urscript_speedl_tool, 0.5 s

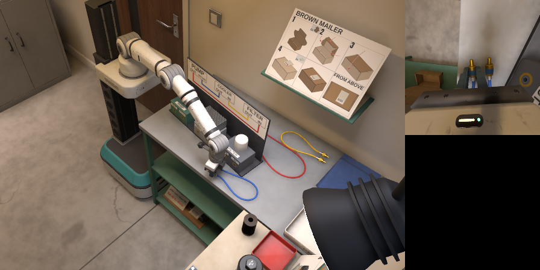R 81 1361 975, -6 100 4, 52 0 85, 17. Base. Camera 1374, 2 75 67, 100 -2 0

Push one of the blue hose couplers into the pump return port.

speedl(in_tool([0.007, 0.001, -0.039, 0.00, 0.00, 0.01]), a=5)
rq_move(254)
set_base([0.000, 0.000, 0.000])
